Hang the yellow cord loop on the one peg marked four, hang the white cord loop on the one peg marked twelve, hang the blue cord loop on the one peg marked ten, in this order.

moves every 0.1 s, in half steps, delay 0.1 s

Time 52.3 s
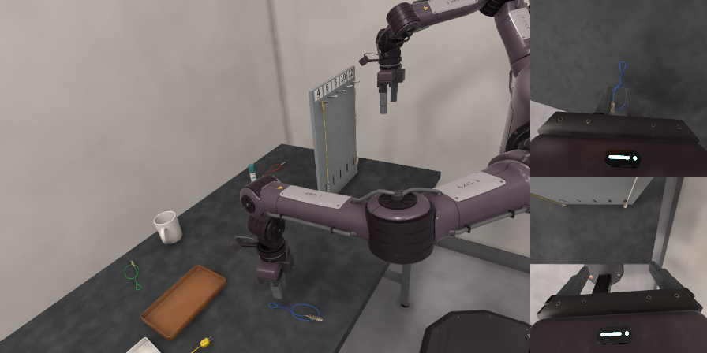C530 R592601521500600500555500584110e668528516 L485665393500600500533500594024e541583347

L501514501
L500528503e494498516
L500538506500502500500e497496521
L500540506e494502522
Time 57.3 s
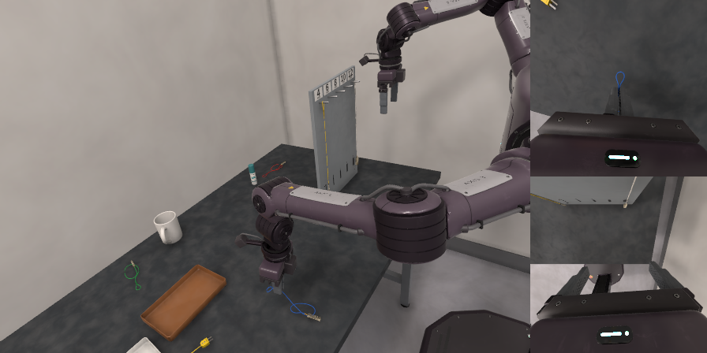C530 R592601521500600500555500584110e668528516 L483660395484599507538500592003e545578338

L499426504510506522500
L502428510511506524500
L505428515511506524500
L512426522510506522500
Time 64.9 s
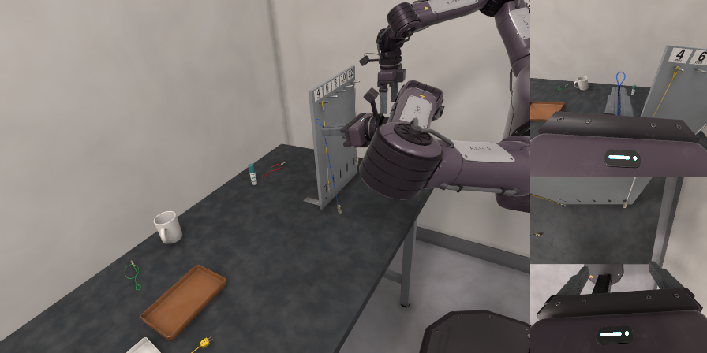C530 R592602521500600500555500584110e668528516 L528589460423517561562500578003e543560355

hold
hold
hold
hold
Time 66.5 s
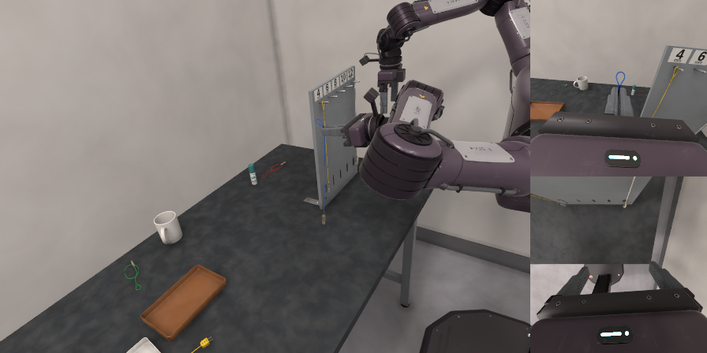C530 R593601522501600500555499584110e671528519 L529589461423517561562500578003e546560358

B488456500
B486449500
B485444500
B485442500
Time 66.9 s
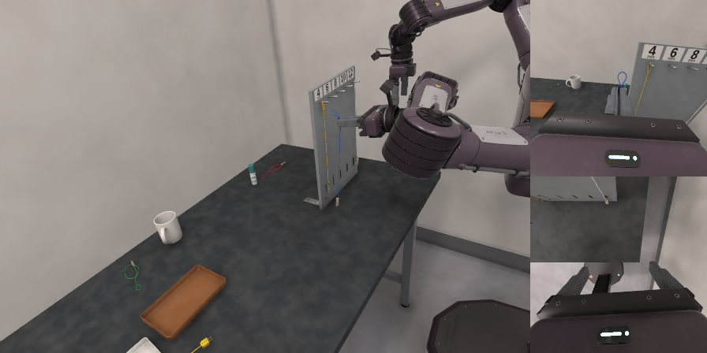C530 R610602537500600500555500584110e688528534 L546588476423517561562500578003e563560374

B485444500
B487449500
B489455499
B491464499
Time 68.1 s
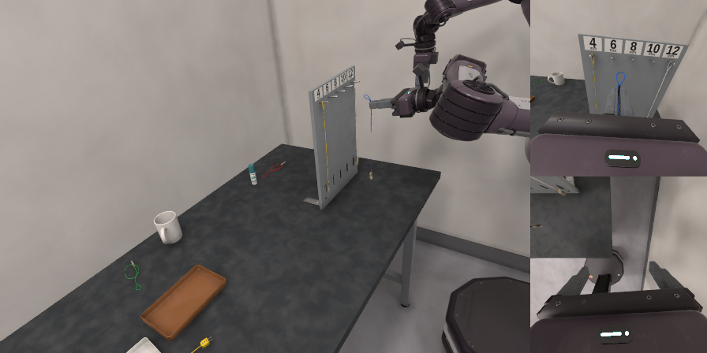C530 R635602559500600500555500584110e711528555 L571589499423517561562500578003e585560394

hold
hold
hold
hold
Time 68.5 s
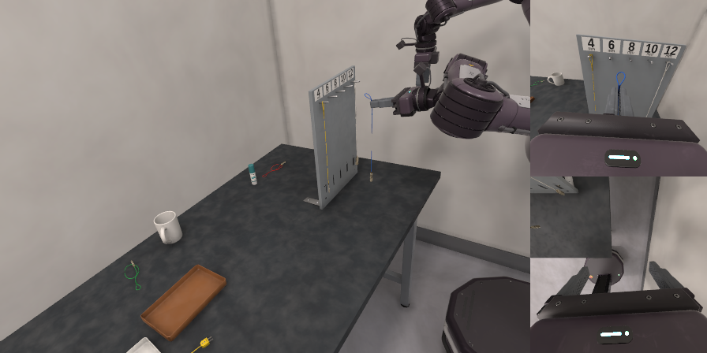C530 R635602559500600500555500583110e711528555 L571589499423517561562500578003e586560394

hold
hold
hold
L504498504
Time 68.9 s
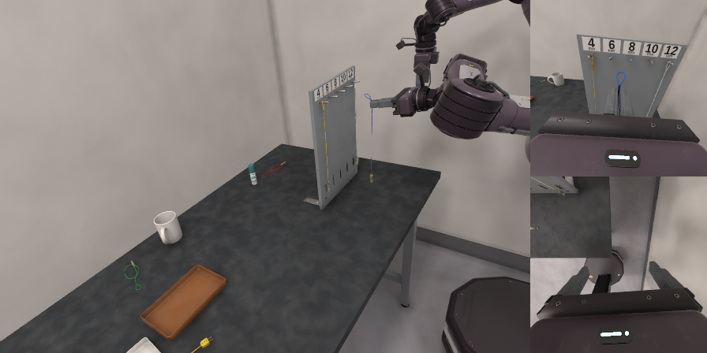C530 R635602560500600500555500583110e711528555 L571589499423517561562500578003e586560394

L503498511
L502498521
L501498528
L502498534
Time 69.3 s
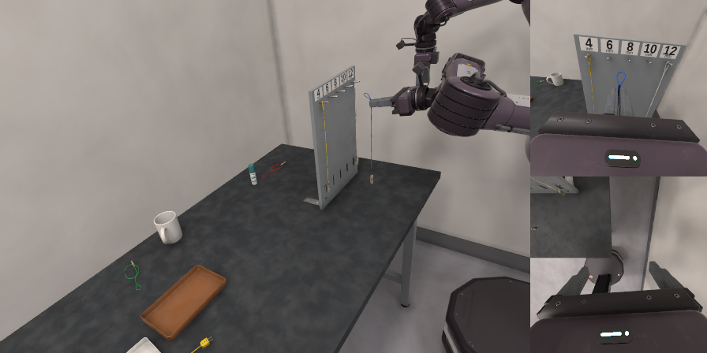C530 R635602559500600500555500583110e711528555 L571589503423517561562500578003e585559399

L502498540
L501496541
L502498542
L502498542
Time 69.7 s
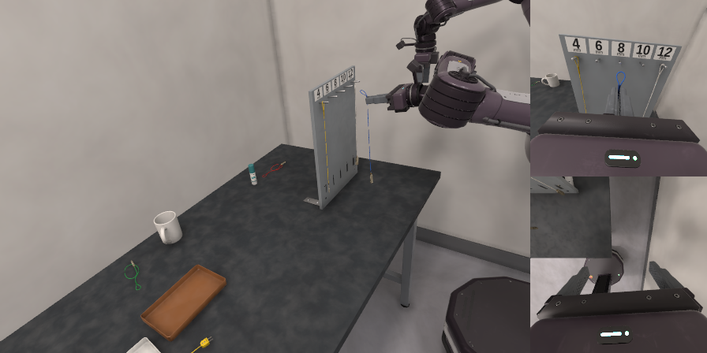C530 R635602560500600500555500583110e711528555 L570588512423517561562500578003e584559408

L502498542
L502496540e505492539
L502498537
L500498533500500500500
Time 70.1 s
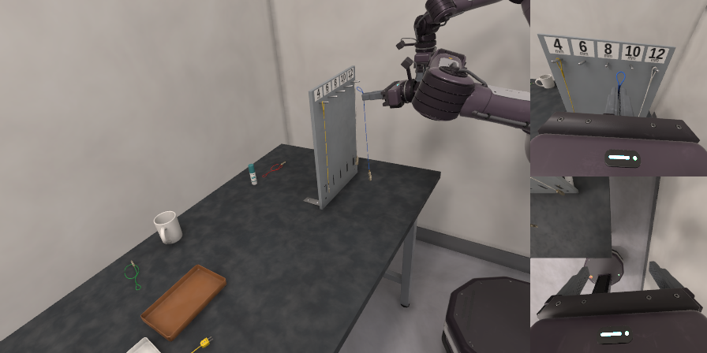C530 R635602560500600500555500583110e711528555 L570588521423517561562500579003e585557417

L500498530
L502498521
L503498511
L504498504
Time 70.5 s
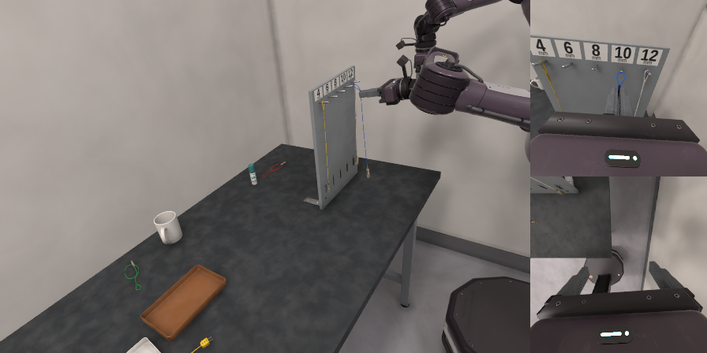C530 R635602560500600500555500583110e711528555 L569588528423517561562500579003e585557421

L503498500
hold
hold
hold
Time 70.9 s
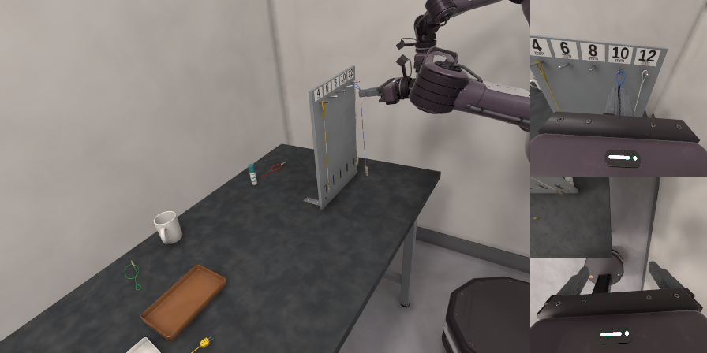C530 R635602560500600500555500583110e711528555 L570588528423517561562500578003e586557422

hold
L501498496
hold
hold
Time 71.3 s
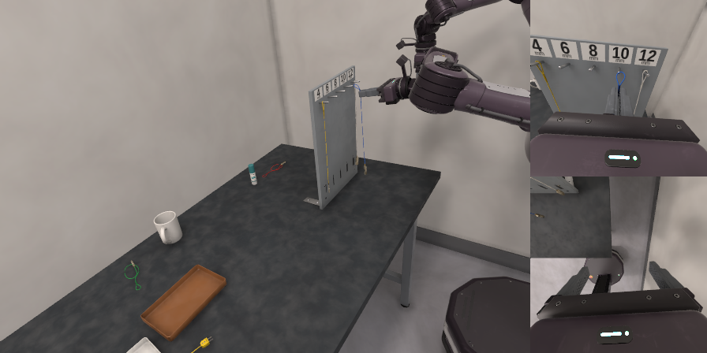C530 R635602560500600500555500583110e711528555 L569588528423517561562500578003e586557421

hold
L503498497
hold
hold
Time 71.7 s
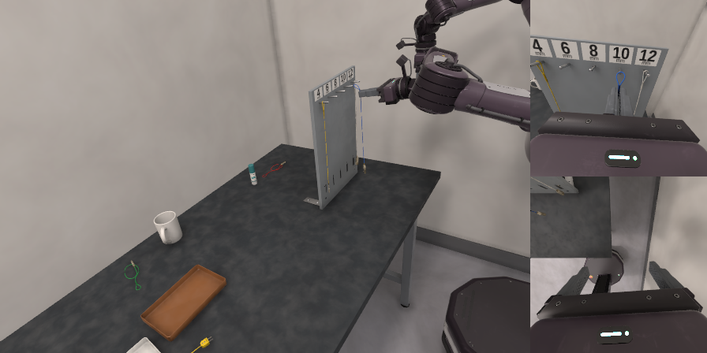C530 R635602560500600500555500583110e711528555 L569588528423517561562500578003e586557421

hold
hold
L503498497
hold
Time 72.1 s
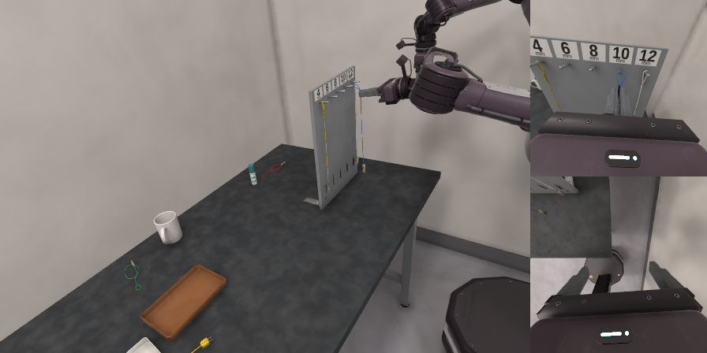C530 R635602560500600500555500583110e711528555 L569588528423517561562500578003e586557421

hold
hold
hold
hold
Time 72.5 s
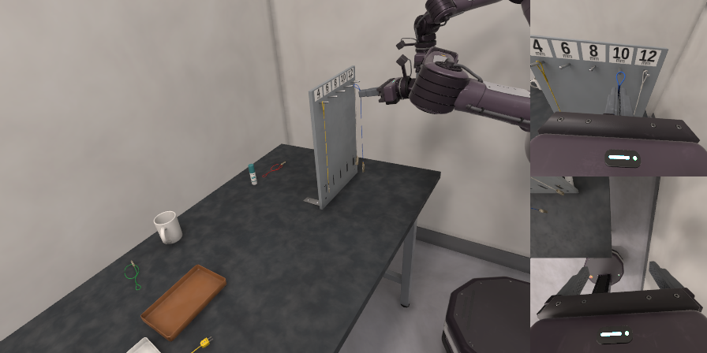C530 R635602560500600500555500583110e711528555 L569588528423517561562500578003e586557421

hold
hold
hold
hold
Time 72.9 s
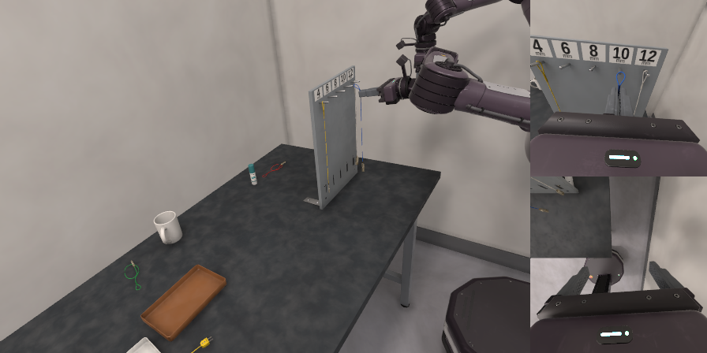C530 R635602560500600500555500583110e711528555 L569588528423517561562500578003e586557421

hold
hold
hold
hold
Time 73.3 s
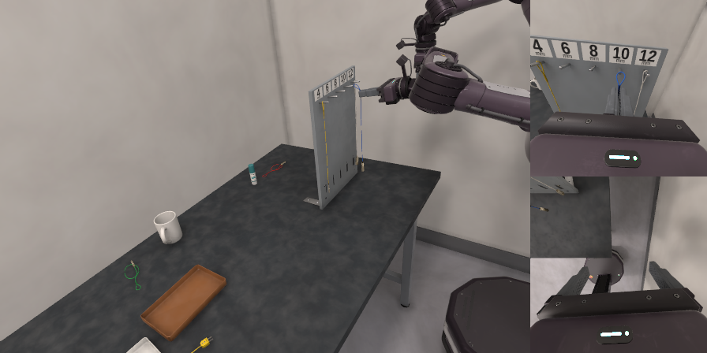C530 R635602560500600500555500583110e711528555 L569588528423517561562500578003e586557421

hold
hold
hold
hold
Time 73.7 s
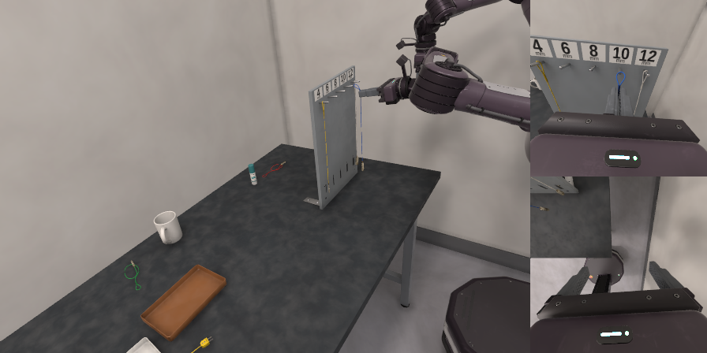C530 R635602560500600500555500583110e711528555 L569588528423517561562500578003e586557421

hold
hold
hold
hold
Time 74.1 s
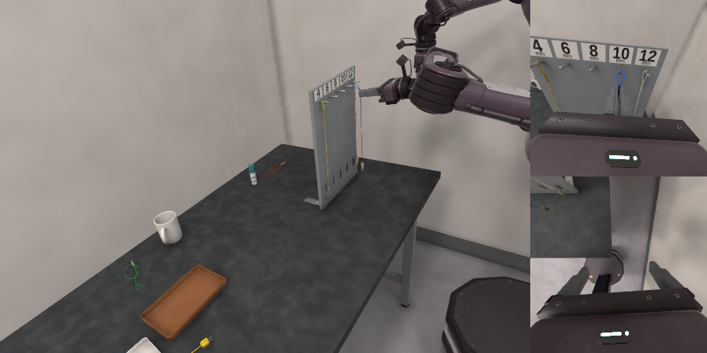C530 R635602560500600500555500583110e711528555 L569588528423517561562500578003e586557421

hold
hold
hold
hold
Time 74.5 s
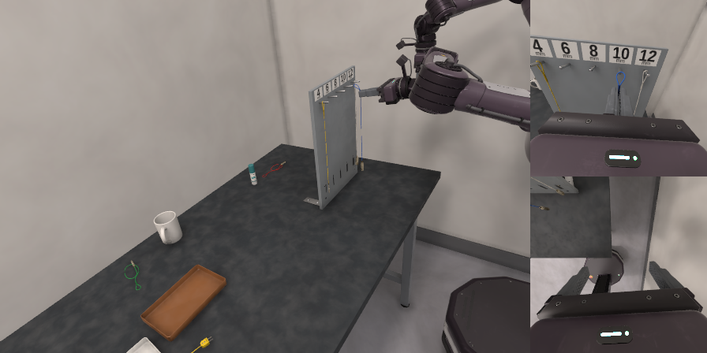C530 R635602560500600500555500583110e711528555 L569588528423517561562500578003e586557421

hold
hold
hold
hold
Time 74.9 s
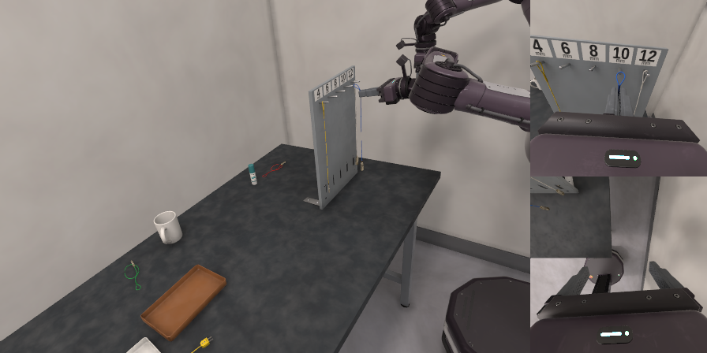C530 R635602560500600500555500583110e711528555 L569588528423517561562500578003e586557421

hold
hold
hold
hold
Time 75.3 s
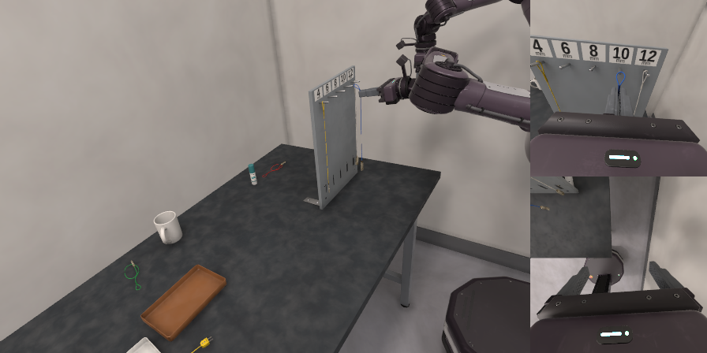C530 R635602560500600500555500583110e711528555 L569588528423517561562500578003e586557421

hold
hold
hold
hold
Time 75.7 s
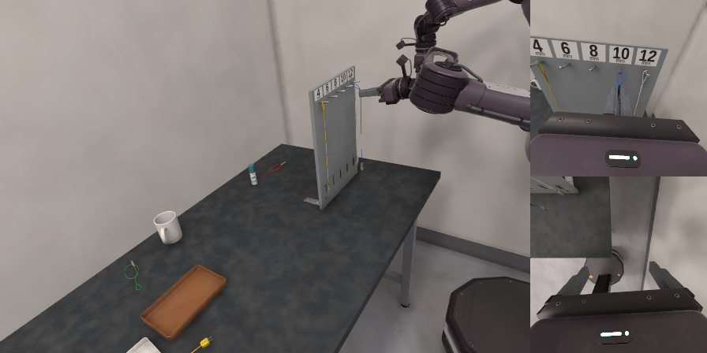C530 R635602560500600500555500583110e711528555 L569588528423517561562500578003e586557421

L500498497
L499496499
L496496499
L493498502
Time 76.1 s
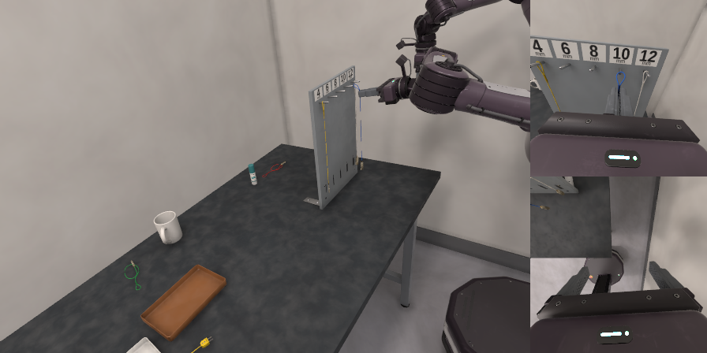C530 R635602560500600500555500583110e711528555 L569588528423517561562500578003e585557421

L489498506
L486498509
L486502512
L486504512
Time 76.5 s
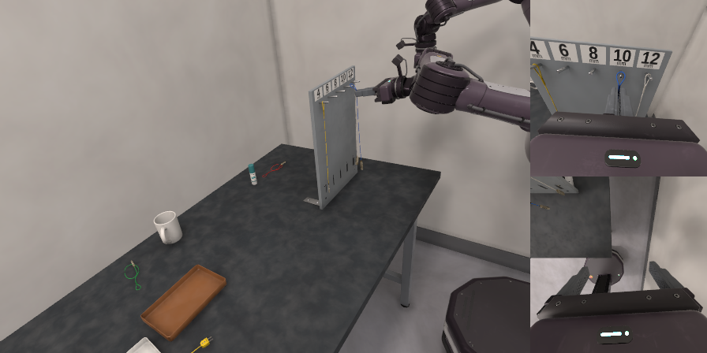C530 R635602560500600500555500583110e711528555 L566588530423517561562500579003e586557421

L486508512
L488512508
L492512506
L496510502
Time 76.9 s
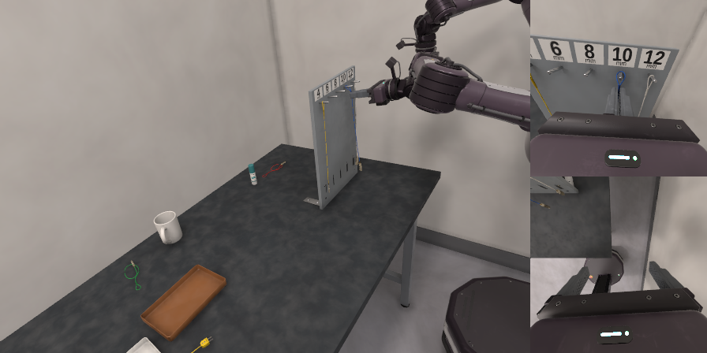C530 R635602560500600500555500583110e711528555 L562591533423517561562500579003e585557421

L500506500
hold
hold
hold
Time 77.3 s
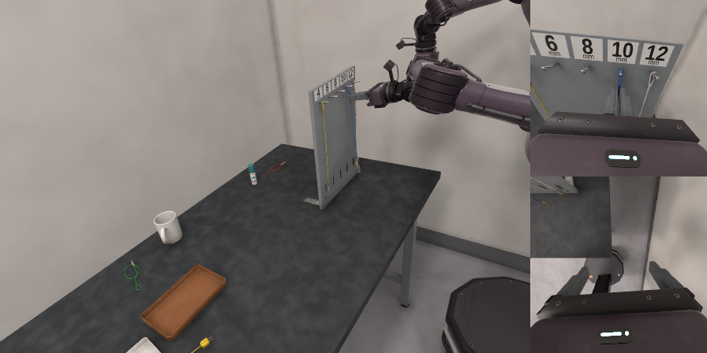C530 R635602560500600500555500583110e711528555 L562592534423517561562500578003e585558421

hold
hold
hold
hold
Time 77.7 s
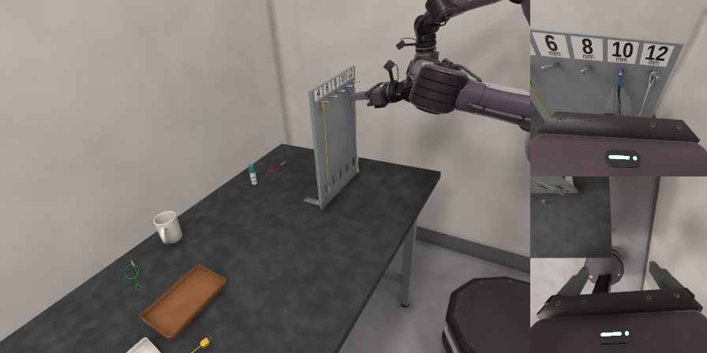C530 R635602560500600500555500583110e711528555 L562592534423517561562500578003e585558421

hold
hold
hold
hold
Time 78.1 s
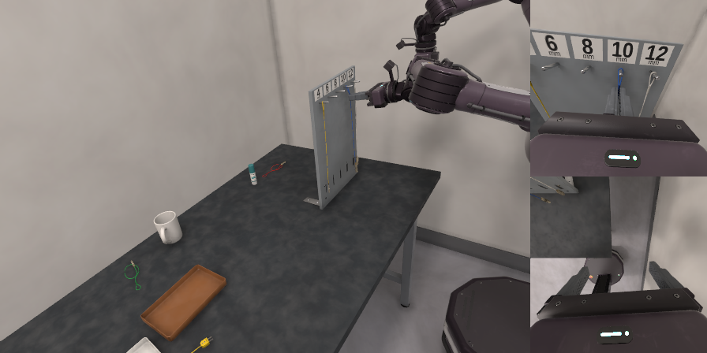C530 R635602560500600500555500583110e711528555 L562592534423517561562500578003e585558421

hold
hold
hold
hold
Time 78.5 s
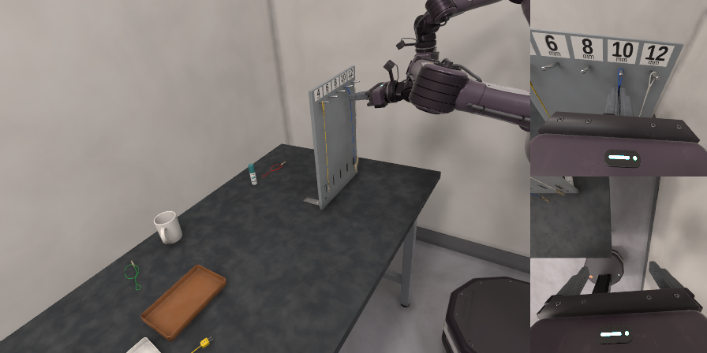C530 R635602560500600500555500583110e711528555 L562592534423517561562500578003e585558421

hold
hold
hold
hold
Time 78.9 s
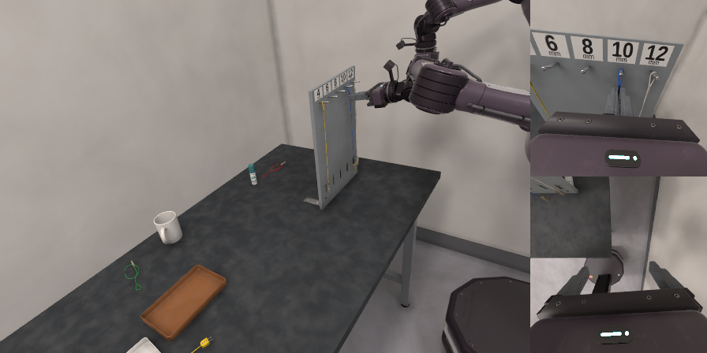C530 R635602560500600500555500583110e711528555 L562592534423517561562500578003e585558421

hold
hold
hold
hold
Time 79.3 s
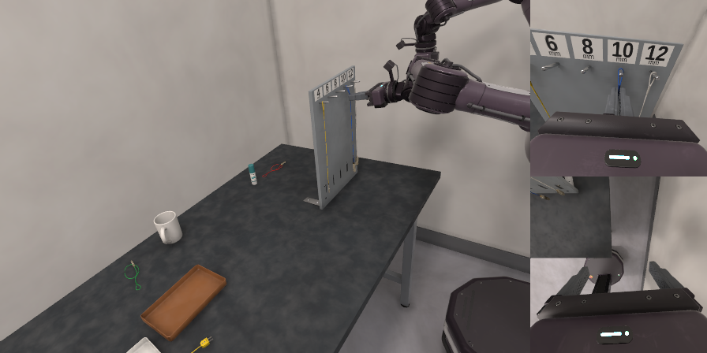C530 R635602560500600500555500583110e711528555 L562592534423517561562500578003e585558421

hold
hold
hold
hold
hold
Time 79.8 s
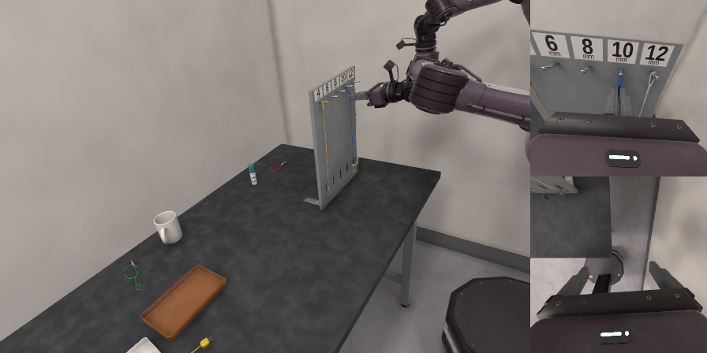C530 R635602560500600500555500583110e711528555 L562592534423517561562500578003e585558421

hold
hold
hold
hold
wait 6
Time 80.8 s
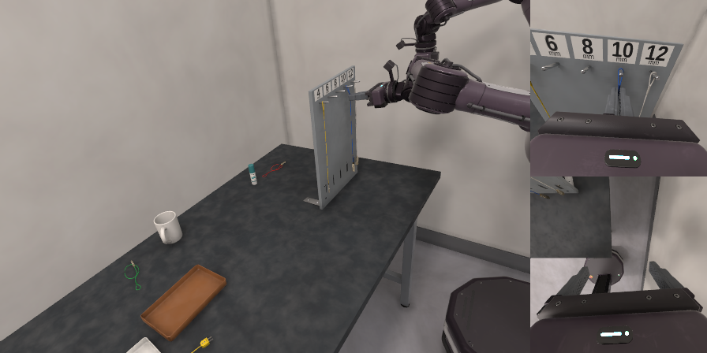C530 R635602560500600500555500583110e711528555 L562592534423517561562500578003e585558421

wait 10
L501498499500500500521
hold
hold
hold
hold
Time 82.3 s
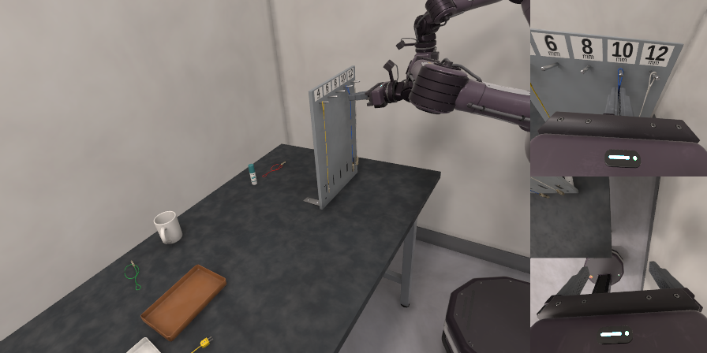C530 R635602560500600500555500583110e711528555 L562592534423517561562500578011e585558422

hold
hold
L505500494
L508498491
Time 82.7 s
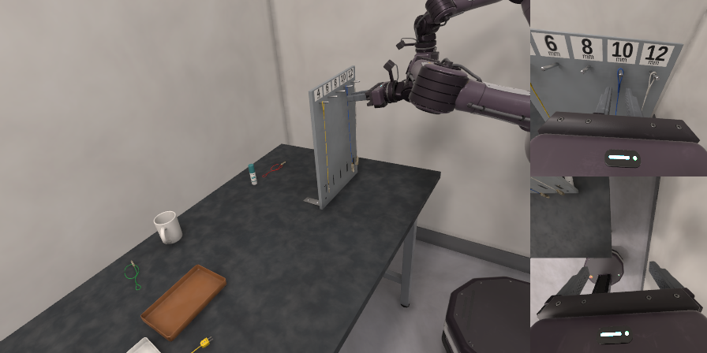C530 R635602560500600500555500583110e711528555 L562592534423517561562500578024e585558421

L516498485
L529498477
L540500468e497510506
L548500462e498512511
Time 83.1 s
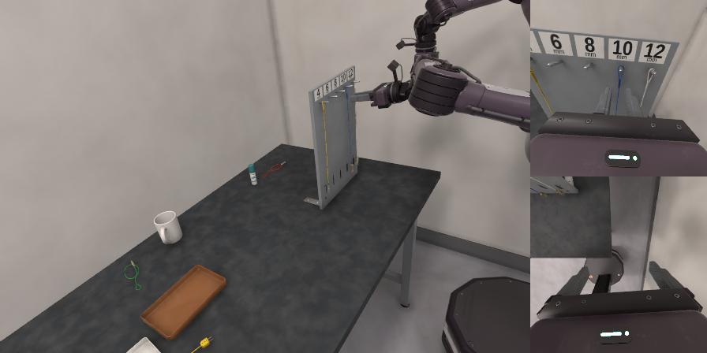C530 R635602560500600500555500583110e711528555 L566592530423517561562500578024e585559421

L552498461e504500520
L552498461e521458527
L545496468e541418529
L530496476e546416523
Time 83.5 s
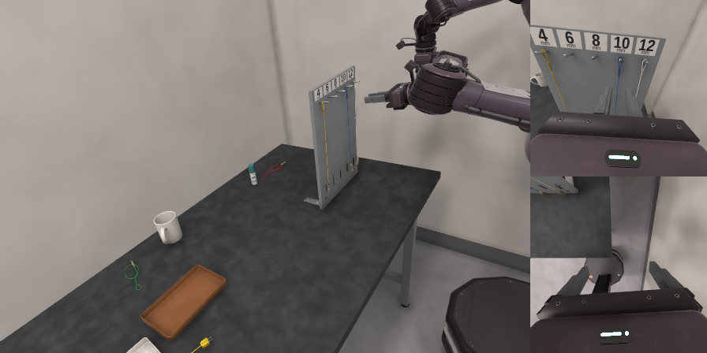C530 R635602560500600500555500583110e711528555 L577592522423517562563500578024e589551425

L515498484e533446511
Le514480505
hold
hold
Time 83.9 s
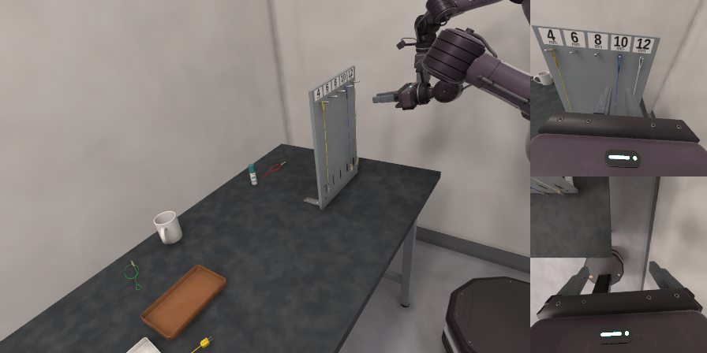C530 R635602560500600500555500583110e711528555 L580592520423517561562500578024e594543427

hold
hold
hold
hold
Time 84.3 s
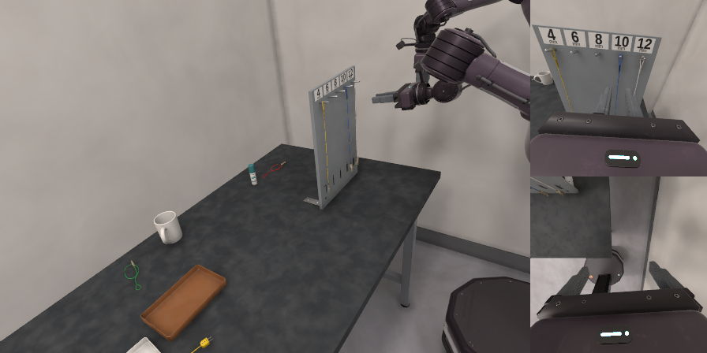C530 R635602560500600500555500583110e711528555 L580592520423517561562500578024e594543427

hold
hold
hold
hold
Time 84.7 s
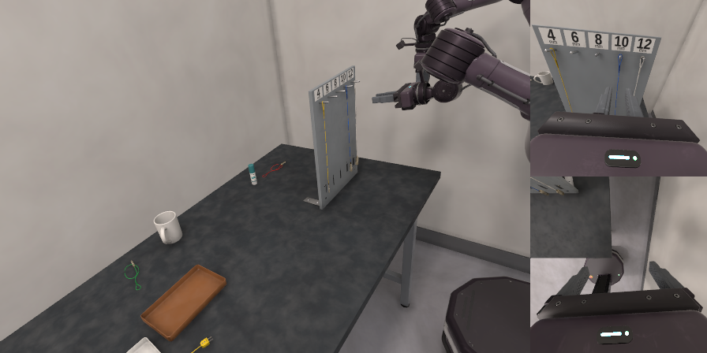C530 R635602560500600500555500583110e711528555 L580592520423517561562500578024e594543427

hold
hold
hold
hold
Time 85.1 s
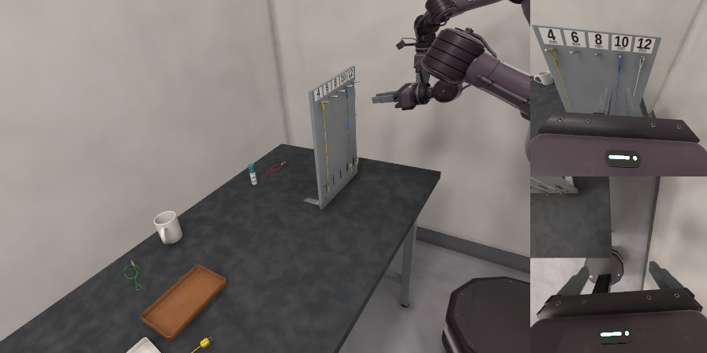C530 R635602560500600500555500583110e711528555 L580592520423517561562500578024e594543427

hold
hold
hold
hold
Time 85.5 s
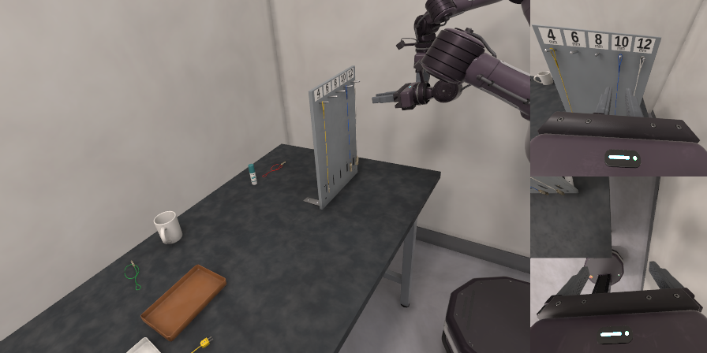C530 R635602560500600500555500583110e711528555 L580592520423517561562500578024e594543427

hold
hold
hold
hold
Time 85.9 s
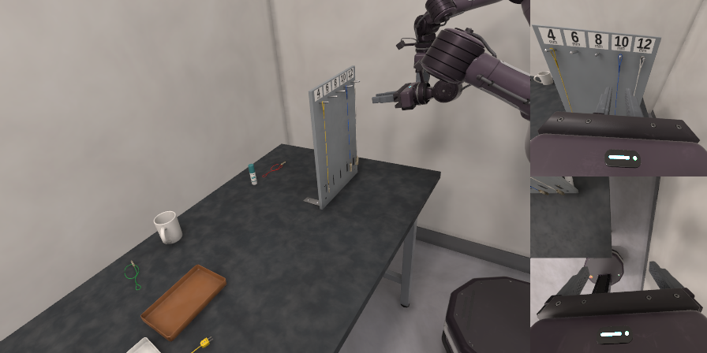C530 R635602560500600500555500583110e711528555 L580592520423517561562500578024e594543427

hold
hold
hold
hold
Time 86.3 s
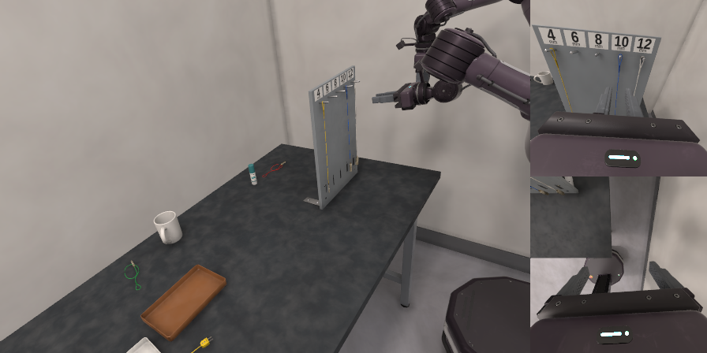C530 R635602560500600500555500583110e711528555 L580592520423517561562500578024e594543427

done
